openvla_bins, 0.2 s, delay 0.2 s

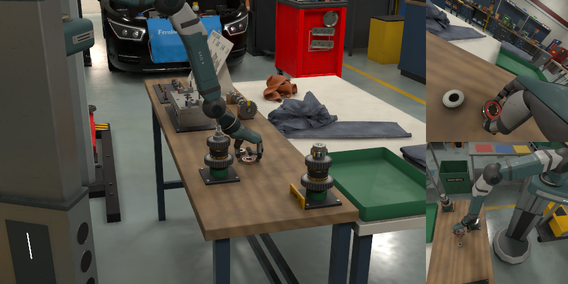R 121 54 1745, 2 84 55, 100 0 -3, 28, tips 15 17 125, 15 76 126, 6 43 74. Base. Camera 698, -2 -93 -36

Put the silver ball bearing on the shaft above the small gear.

128 128 128 128 128 128 27 130 140 125 130 117 125 128 128 126 128 128 128
